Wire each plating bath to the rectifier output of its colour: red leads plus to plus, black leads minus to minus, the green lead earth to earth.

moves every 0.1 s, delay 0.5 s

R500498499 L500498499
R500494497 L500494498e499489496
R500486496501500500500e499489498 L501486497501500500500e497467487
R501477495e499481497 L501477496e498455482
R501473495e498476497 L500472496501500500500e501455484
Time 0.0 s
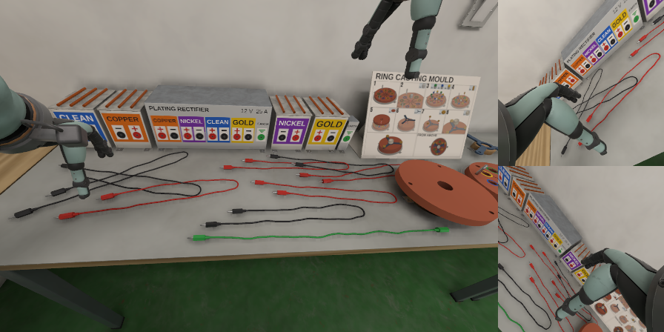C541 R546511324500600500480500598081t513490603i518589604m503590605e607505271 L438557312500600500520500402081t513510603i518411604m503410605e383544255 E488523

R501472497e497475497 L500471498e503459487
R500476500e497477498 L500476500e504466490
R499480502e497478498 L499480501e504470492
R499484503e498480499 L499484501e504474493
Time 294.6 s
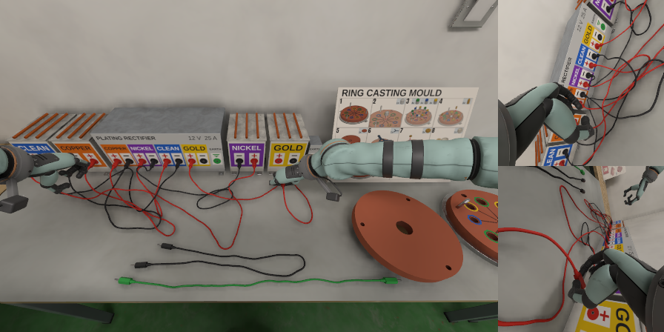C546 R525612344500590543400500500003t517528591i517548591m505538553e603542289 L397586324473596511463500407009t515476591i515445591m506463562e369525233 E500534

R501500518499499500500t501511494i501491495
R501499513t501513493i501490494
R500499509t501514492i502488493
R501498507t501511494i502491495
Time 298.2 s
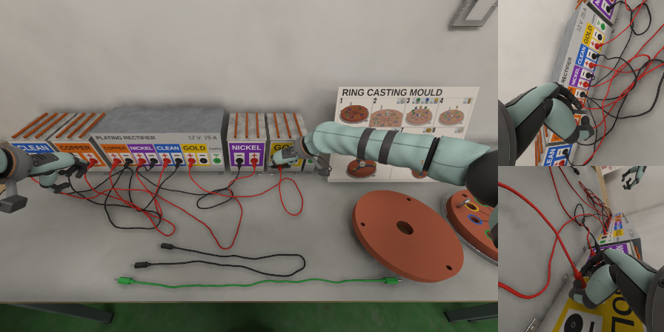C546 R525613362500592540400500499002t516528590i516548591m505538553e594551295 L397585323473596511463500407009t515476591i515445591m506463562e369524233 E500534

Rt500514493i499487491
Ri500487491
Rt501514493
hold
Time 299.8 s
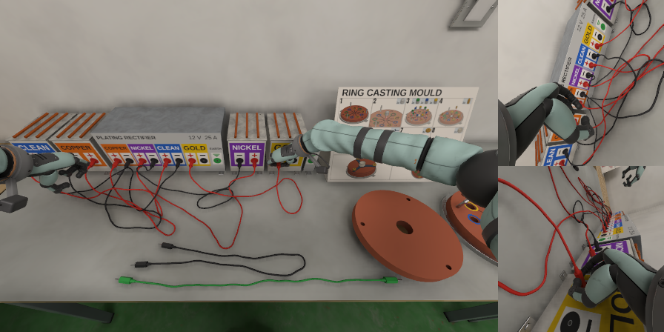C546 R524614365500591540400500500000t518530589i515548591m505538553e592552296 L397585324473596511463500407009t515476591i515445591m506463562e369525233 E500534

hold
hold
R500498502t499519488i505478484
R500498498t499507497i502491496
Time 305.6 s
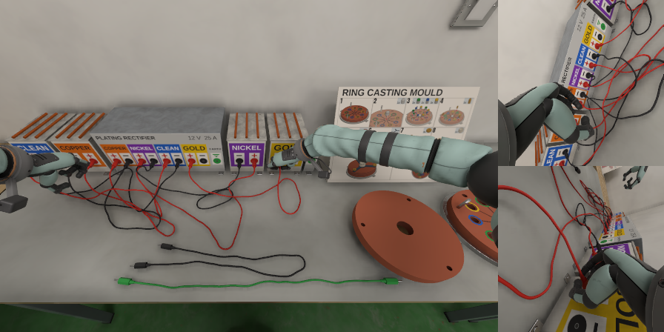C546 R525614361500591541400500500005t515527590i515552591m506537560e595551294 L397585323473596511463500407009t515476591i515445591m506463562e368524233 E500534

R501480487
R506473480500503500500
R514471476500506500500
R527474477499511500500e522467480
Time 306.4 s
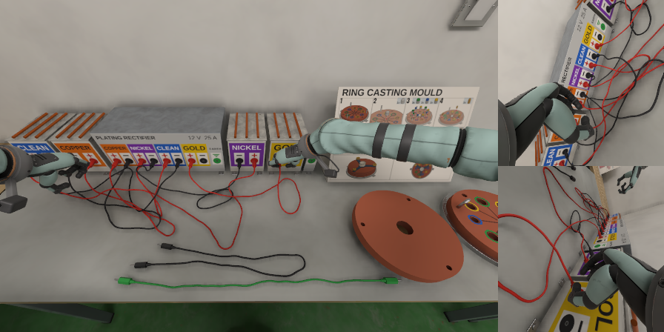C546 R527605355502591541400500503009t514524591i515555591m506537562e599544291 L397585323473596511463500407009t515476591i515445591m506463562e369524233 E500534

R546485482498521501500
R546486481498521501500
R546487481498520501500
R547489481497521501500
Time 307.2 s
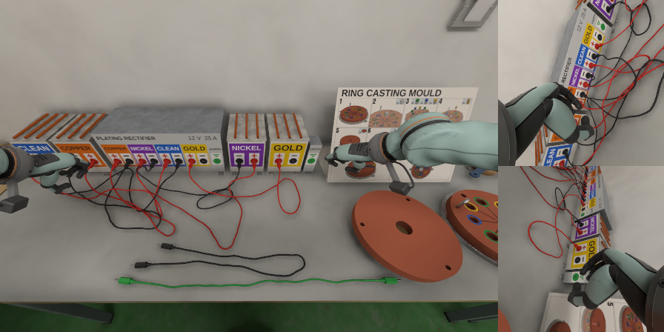C546 R563590338519593530417499556009t514524591i515555591m506537562e621526264 L397586324473596511463500407009t515476591i515445591m506463562e368525233 E500534

R543497483498519501500
R534498487499515500500
R523498490500511500500
R512498494
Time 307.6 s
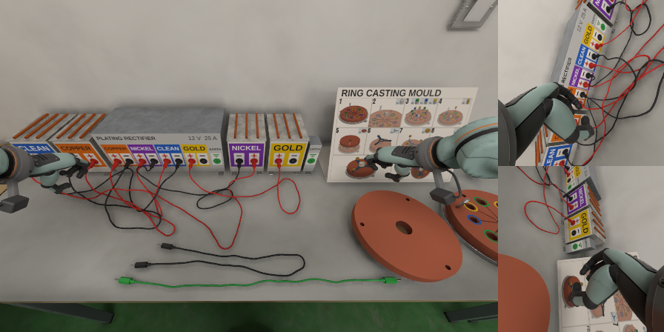C546 R584587330525595520439499579009t514524591i515555591m506537562e627525247 L397586324473596511463500407009t515476591i515445591m506463562e368525233 E500534

hold
hold
hold
hold
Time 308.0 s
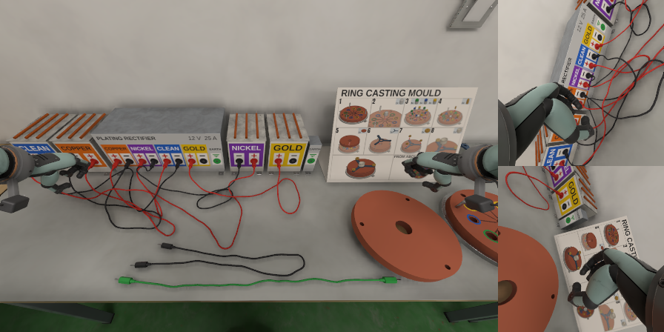C546 R601586323527595512461500592009t514524591i515555591m506537562e630526233 L397586324473596511463500407009t515476591i515445591m506463562e368525234 E500534

hold
R499498500
hold
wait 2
B496499500
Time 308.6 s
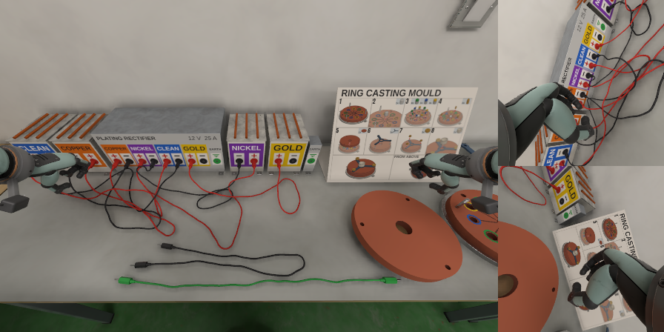C546 R603586322528595511464500593009t514524591i515555591m506537562e630526231 L397586324473596511463500407009t515476591i515445591m506463562e368525233 E500534

B486496500
B473491500
B460487501
B451485501
B447484501
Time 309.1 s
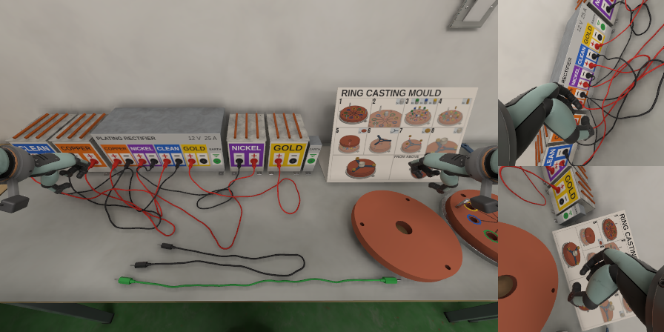C546 R603586323528595511464500593009t514524591i515555591m506537562e630526231 L397586324473596511463500407009t515476591i515445591m506463562e368525233 E500534

B447483501
B451485501
R499501503499500500500 B460488500
B473491500
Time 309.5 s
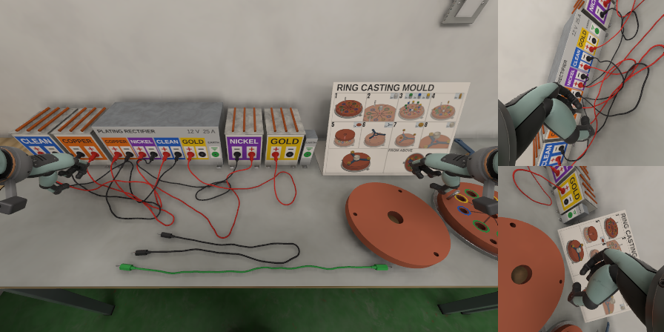C546 R603585321528595511464500593009t514524591i515555591m506537562e631526228 L397586322473596511463500407009t515476591i515445591m506463562e369524230 E500534

B487496500
hold
hold
hold
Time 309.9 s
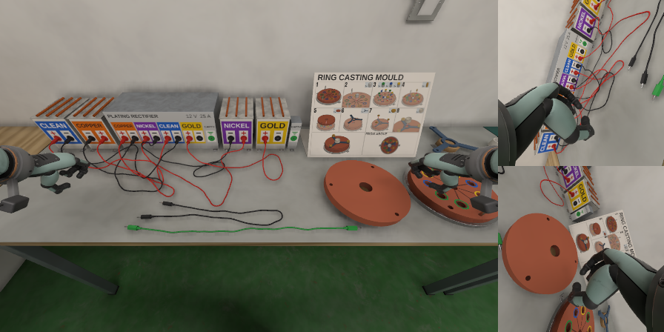C545 R603585323528595512464499593009t514524591i515555591m506537562e629526233 L397585324473596511463500407009t515476591i515445591m506463562e368525235 E500534

hold
hold
hold
hold
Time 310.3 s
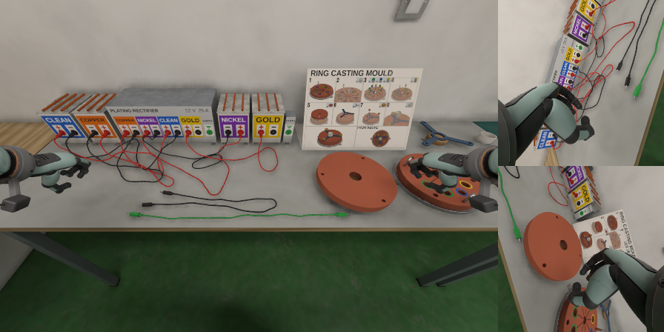C545 R602586323527596511464500593009t514524591i515555591m506537562e629526233 L397585325473595511463500407009t515476591i515445591m506463562e368525235 E500534

hold
hold
L508508499500495502500t500502500i500498500
L518518499501489505500t499504500i499496500
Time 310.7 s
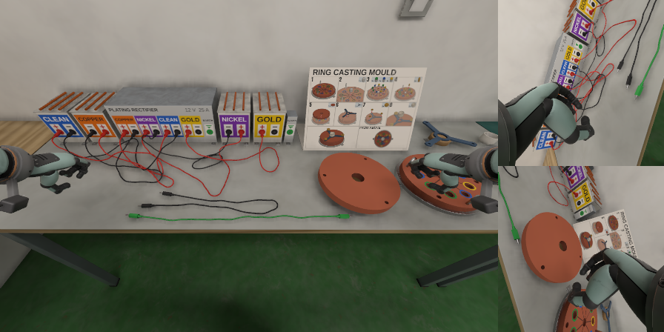C546 R603586322528595511464500593009t514524591i515555591m506537562e630526231 L397585324473596511463500407009t515476591i515445591m506463562e368525233 E500534

L526529500502484507500
L530537501502481508500
L530539502502481508500i500499500
L527538502502483507500t500501500
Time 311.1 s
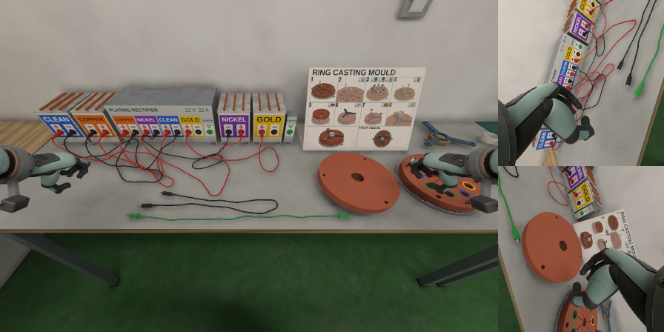C546 R603586322528595511464500593009t514524591i515555591m506537562e630526231 L397586324473596511463500407009t515476591i515445591m506463562e368525233 E500534

L520530500501487506500
L514520499501492504500
L507510498500496502500
hold
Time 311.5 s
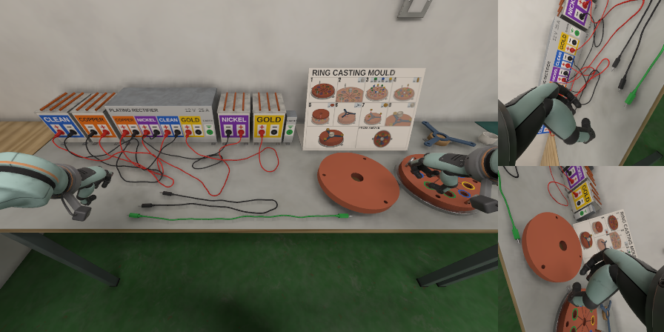C546 R603586323528595511464500593009t514524591i515555591m506537562e630526232 L407599324462592505485499401014t514479591i514442591m506463562e369533250 E500534

hold
L499499500
hold
hold
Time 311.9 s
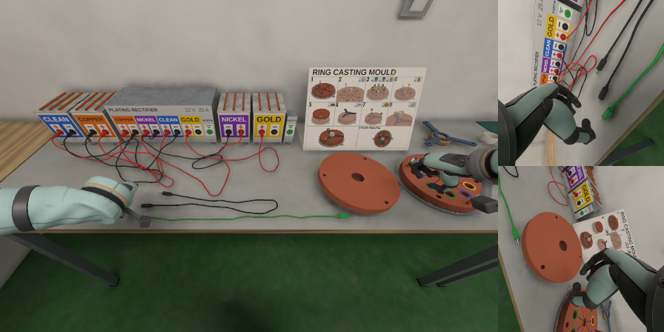C546 R603586322528595511464500593009t514524591i515555591m506537562e630526231 L416612324454589498505500400015t514480591i514441592m506463562e375547268 E500534

hold
hold
L499499499
L498499499
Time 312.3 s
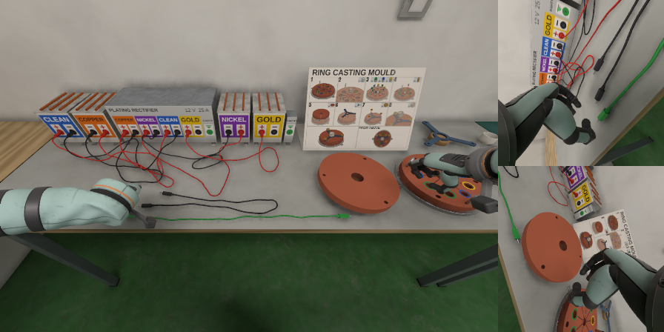C546 R603586322528595511464500593009t514524591i515555591m506537562e630526231 L416613324453588497506500400015t514480591i514441592m506463562e376547269 E500534

hold
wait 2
L499505498500504500500
L498512497500508500500
L497515497501510500500e496501494
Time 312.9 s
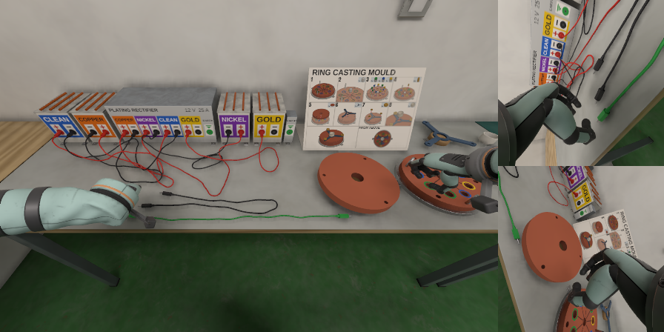C546 R603586322528595511464500593009t514524591i515555591m506537562e630526231 L416614324453588497506500400015t514480591i514441592m506463562e376547269 E500534

L498515497501510500500e497502495
L499513498500507500500
L499512498500504499500
L499512498
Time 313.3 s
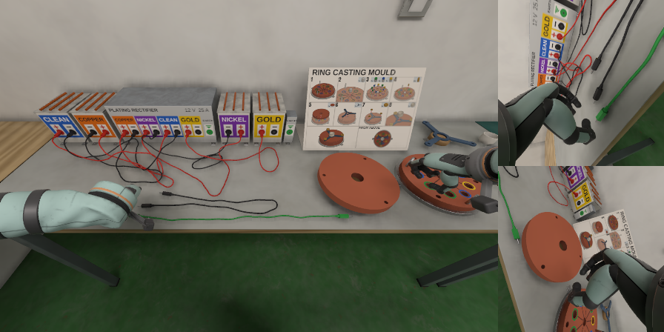C546 R603586322528596511464500593009t514524591i515555591m506537562e630526231 L416615324453588499501500400015t514480591i514441592m506463562e375548268 E500534

L499511499
L500506499
hold
hold
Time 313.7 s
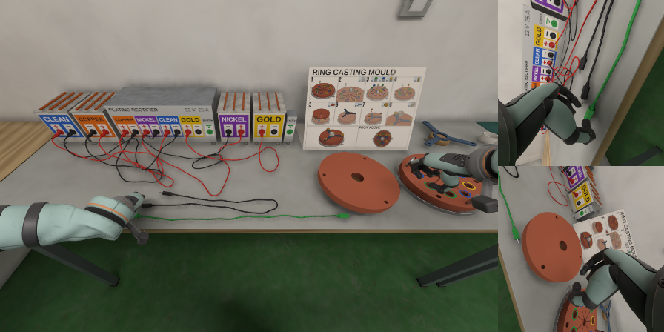C546 R603585322528595511464500593009t514524591i515555591m506537562e630526231 L415622324453588505489500401015t514480591i514441592m506463562e374549266 E500534

L501502499t500497500i500502501
Lt501495500i501504501
Li501504500
L501502498i501505500
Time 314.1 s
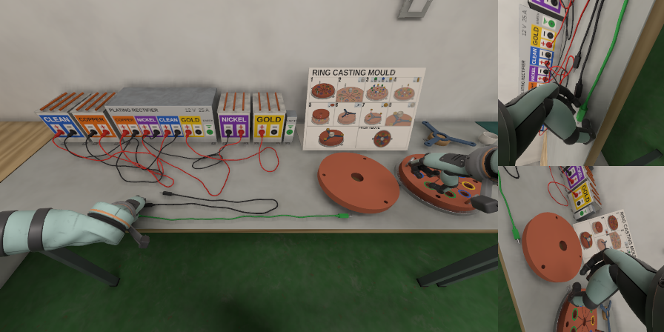C546 R603586323528595511464500593009t514524591i515555591m506537562e630526232 L415626324454588507488501401015t514480591i514441591m506463562e374552266 E500534

Li500505500
Lt500499500i500505500
Lt501498500i501505500
Lt501497500i501505500
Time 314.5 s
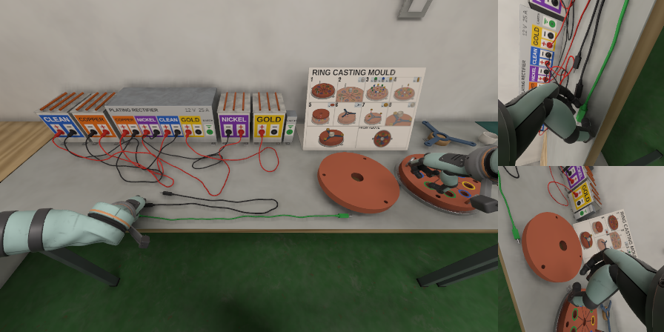C546 R603586323528595511464500593009t514524591i515555591m506537562e630526232 L415626324454589507488502401011t514477591i514443592m506463562e374552266 E500534

hold
Lt500499499i500502499
Lt501493496i501507496m500500498
L500501499t502488493i502511493m500500497
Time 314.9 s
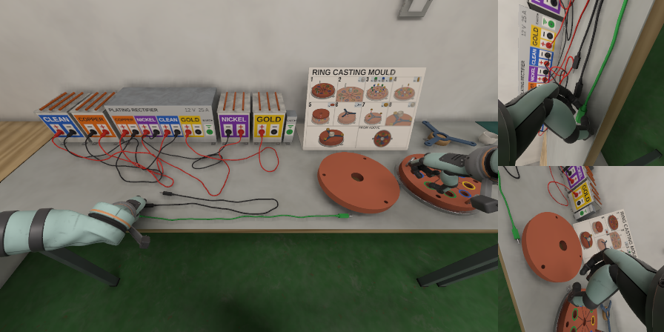C546 R603586322528595511464500593009t514524591i515555591m506537562e630526231 L415626324454588506488501401007t514475590i515448591m506463562e374552266 E500534

Lt502487493i502512493
Lt502487494i502513494m500500497
hold
Lm500500497
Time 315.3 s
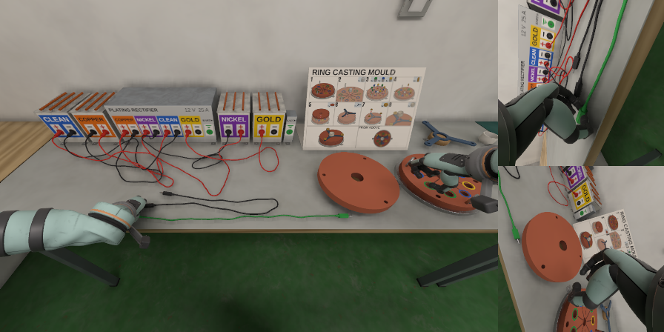C546 R603586322528595511464500593009t514524591i515555591m506537562e630526231 L415626324454588506488501401004t514474590i515450591m506463562e374552266 E500534

Lt502487494i500512494
hold
Lm500500498
hold
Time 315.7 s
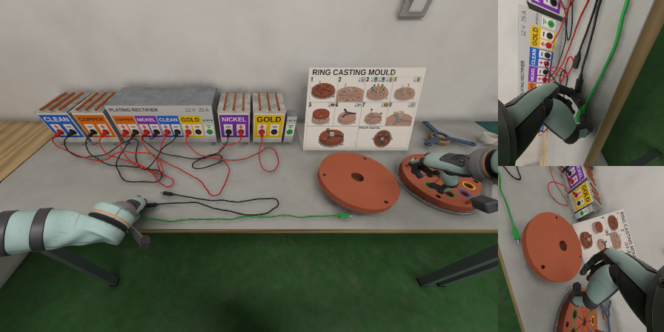C546 R603585322528595511464500593009t514524591i515555591m506537562e630526231 L415626324454588506488501401001t514472589i518452590m506463559e374552266 E500534

L497496499t503481489i504517489m500500498
L493487499t504476484i505521484m500500498
L490477501500501500500t504477485m500499498
L487470503500502501500t503480488i505519486
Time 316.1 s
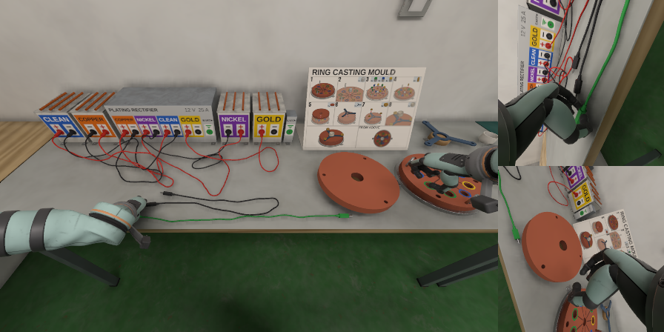C546 R603586322528596511464500593009t514524591i515555591m506537562e629526231 L415626324454588506488501401002t514472589i516452590m506463556e374552266 E500534

L483467509500504501500t502484492i504516490m500499498
L479469517500507500500t501489495i503513493
L477473524500509500500t501487494i503514492
L476476527500511500500t501484491i504516489
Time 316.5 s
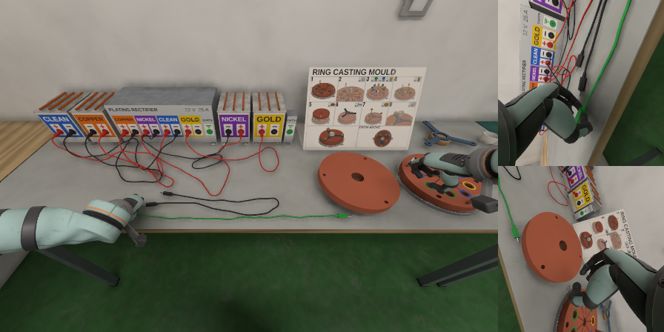C546 R603585322528595511464500593009t514524591i515555591m506537562e630526231 L414622324454588506488500401001t515471589i515452591m506463554e373550265 E500534

L475478528500512500500t501481489i504518487m500500501
L475482527500512500500t502479486i505520484
L478485524501510500500t503477484i506522482
L483489519501508500500t503475482i506523480
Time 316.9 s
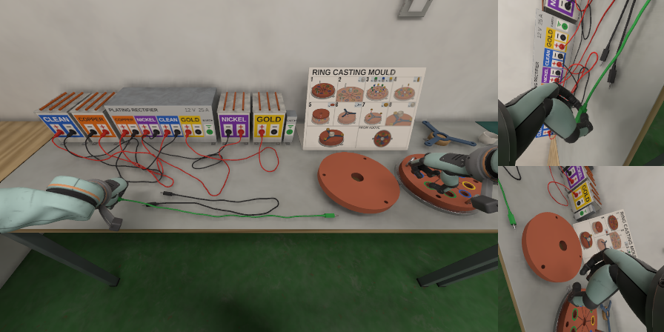C546 R603585322528595511464500593009t514524591i515555591m506537562e630526231 L404608332454588510478500403002t516471590i515452592m506462552e370539256 E500534

L489492512501506500500
hold
Lt503476484i506523481
L500499499t502480487i505520485m500500499
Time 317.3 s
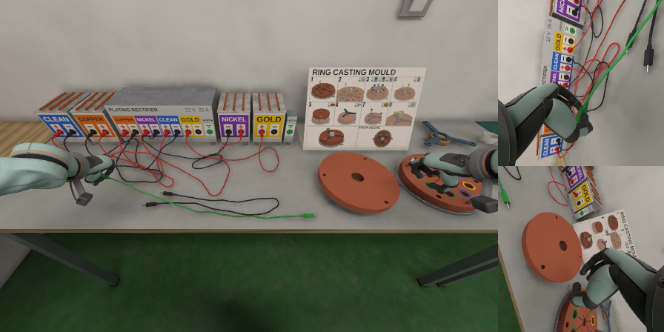C546 R603585322528595511464500593009t514524591i515555591m506537562e630526231 L395601343457588517463500407001t516471590i515452591m506462552e370536254 E500534

Lt501484490i504517488m500500498
Lt500488493i503513491 B501503496
Lt500489494i503513492m499500500 B506512483
Lm500500501 B513525466
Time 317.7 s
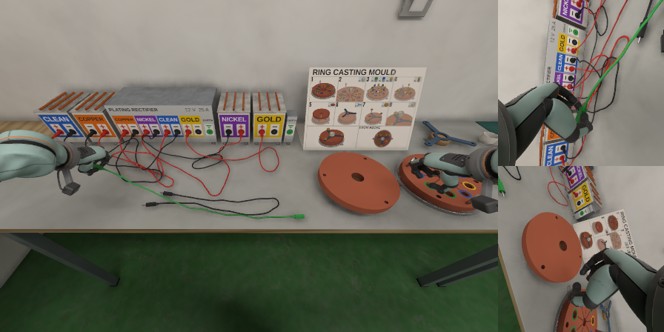C546 R603585322528595511464500593009t514524591i515555591m506537562e630526231 L391599347458588521457501410001t516470590i515452592m506462552e370535254 E500534

B518535452
B521541444
B522542443
B519537450
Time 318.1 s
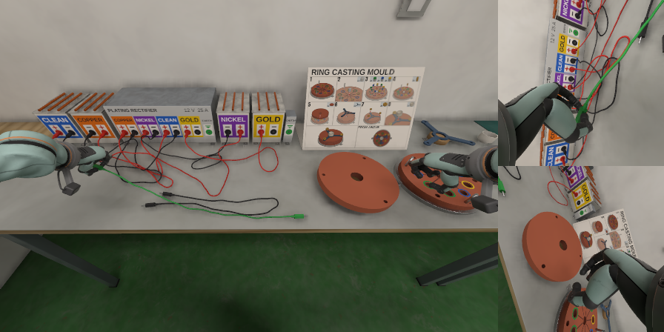C546 R602586322527596511464500593009t514524591i515555591m506537562e629526232 L391598348458588521457501410002t516471590i515452592m506462551e369536254 E500534

B514526463
B507513481
L506494497500500501500
hold
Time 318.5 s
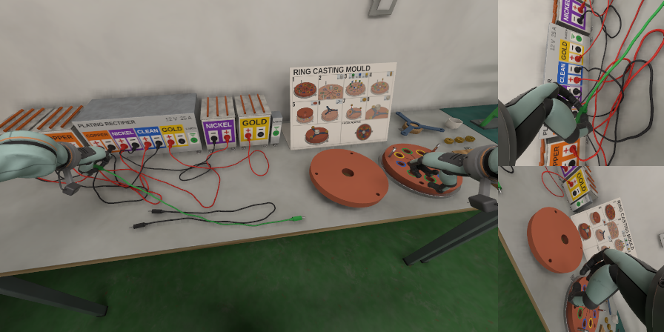C546 R602585323528595511464500593009t514524591i515555591m506537562e632526234 L391599348458588521457501410002t515471590i515452592m506462552e372536251 E500534

hold
hold
hold
hold
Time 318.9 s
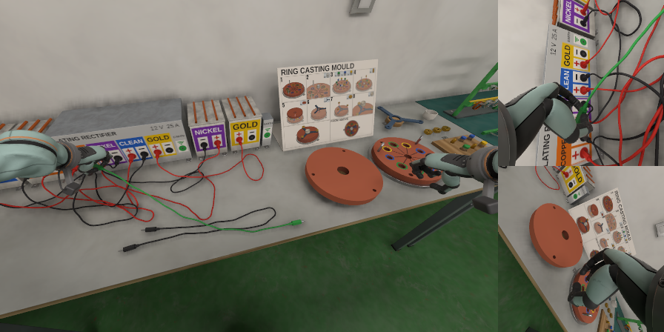C546 R603585322528595511464500593009t514524591i515555591m506537562e631526229 L392599347458588520457500410002t515471590i515452592m506462552e371535253 E500534

hold
hold
L513498501500506500500
L525500505500512500500
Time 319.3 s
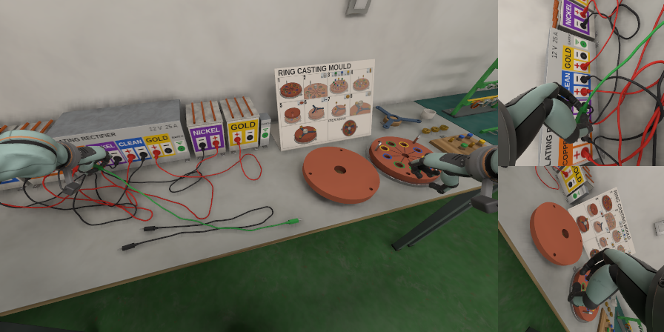C546 R603586322528595511464500593009t514524591i515555591m506537562e630526231 L391599348458588520457500410002t515471590i515452592m506462552e370536255 E500534

L536502509499517499500
L545503511499521499500
L548505511500523499500
L549507510500524499500t500487493i503514490m500501501
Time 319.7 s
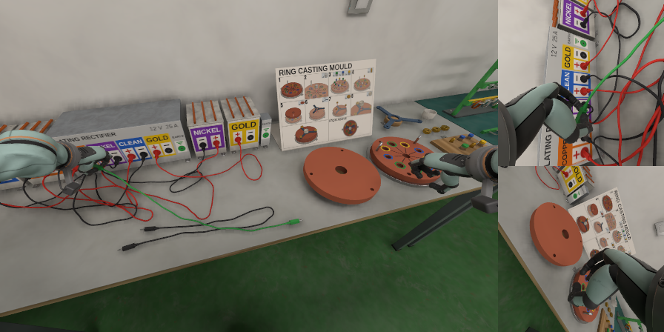C546 R603585322528595511464500593009t514524591i515555591m506537562e630526231 L392599348458588521456500410002t515471590i515452592m506462552e370535254 E500534

L549510510499523499500t501484491i504516488
L548513511499523499500t501484492
L546515510499522499500
L542515509499520499500t502482490i504518486
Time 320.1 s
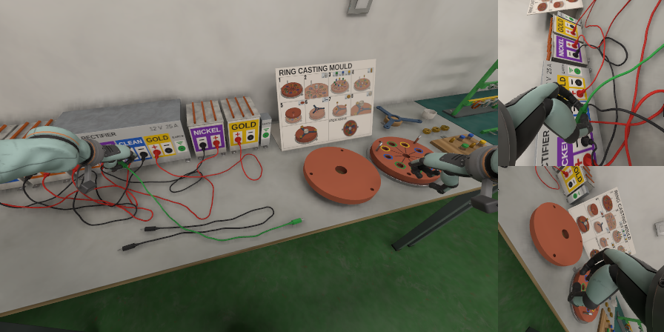C546 R603586322528595511464500593009t514524591i515555591m506537562e630526231 L410600352466589531432499426002t515471590i515452592m506462552e372538261 E500534

L533512507500516499500t503479488i505520484e517515520
L522508504500511499500t503477485i505522481e514511515
L511504501500506500500
Lt502481489i504519485m500499499
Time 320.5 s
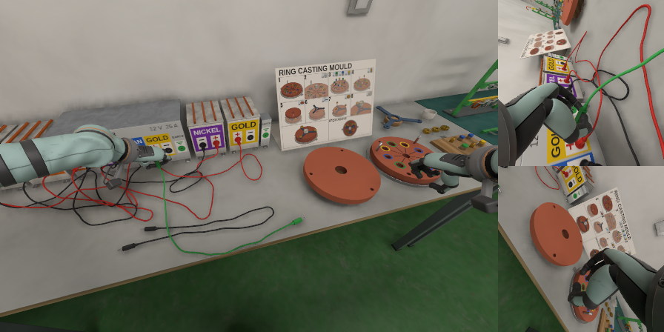C546 R603585322528595511464500593009t514524591i515555591m506537562e630526231 L432606358480590539411499455001t515471590i515452591m506463553e378544273 E500534

Lt501486493i503516489m500499498
L499498499t501489495i502513491m500499499
hold
Lm500500501
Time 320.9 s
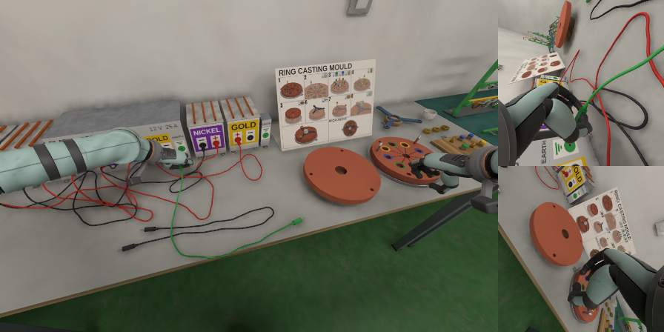C546 R603586322528595511464500593009t514524591i515555591m506537562e630526231 L445612361489590541403500475001t514471590i516452591m506463553e385550281 E500534

hold
hold
hold
hold
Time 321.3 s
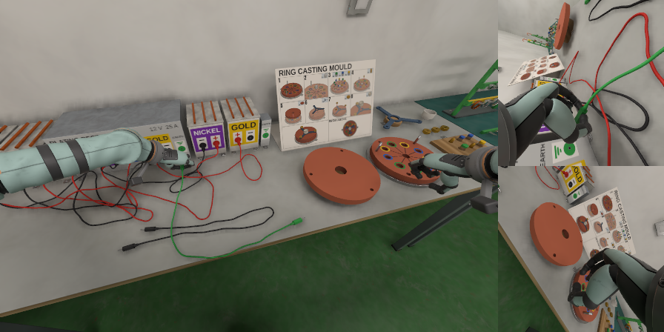C546 R603586322528595511464500593009t514524591i515555591m506537562e630526231 L445612361489590542403500475002t514471590i516452592m506462551e386551282 E500534

hold
Lt502490496i501511493
Lt502492496i501510493
Lt502492497i501509494
hold
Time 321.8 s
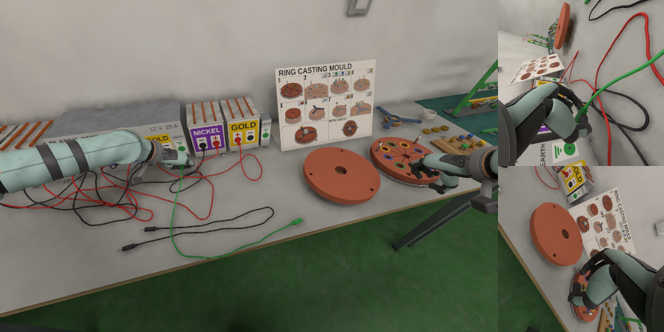C546 R603586322528595511464500593009t514524591i515555591m506537562e630526231 L445612361489590542403500475002t514471590i517452592m506462552e386551282 E500534

Lt501492497i502508495
hold
hold
Lt501493497
L498499504i499507496
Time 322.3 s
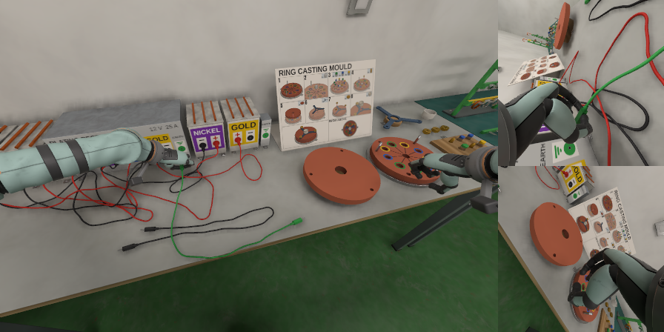C546 R603586322528595511464500593009t514524591i515555591m506537562e630526231 L445612361489590542403500475003t514472591i516453591m506462552e386551282 E500534

L496500514497498499500
L494501521495497498500
L493502524495497498500t501492496
L494501521496497499500t501490496i502509495
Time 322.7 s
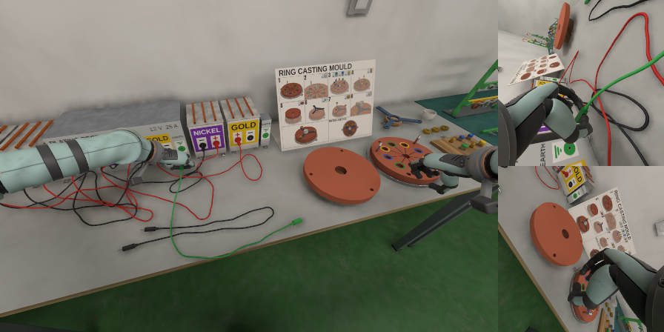C546 R603586322528595511464500593009t514524591i515555591m506537562e630526231 L445612361489590542403500475003t514472591i518453591m506462552e386551282 E500534

L495500515498498500500t501488495i502510494
L496499511499498500500t502487494i503511493
L497498508t502486493i502513492
L498498507500500500500t502490495i501510494
